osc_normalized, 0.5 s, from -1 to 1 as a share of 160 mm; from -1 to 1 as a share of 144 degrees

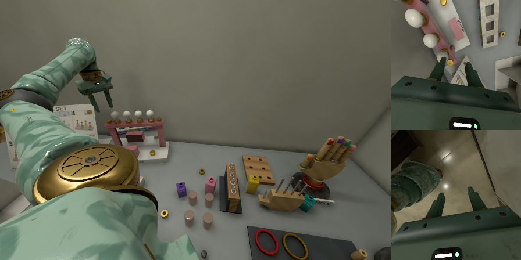R 332 -377 143, -1 0 -100, 51 -86 0, 54. L 83 771 304, 0 2 -100, -94 -35 -1, 46. Base. Head 58 34. Camera 124 75 565, 44 70 -56, 85 -53 0

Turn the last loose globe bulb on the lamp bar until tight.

[0.000, 0.000, 0.000, 0.000, 0.000, 0.000, 0.01, -0.244, -0.283, 0.023, 0.000, 0.000, 0.000, 0.16, 0.000, 0.000, 0.000, 0.000, 0.000]
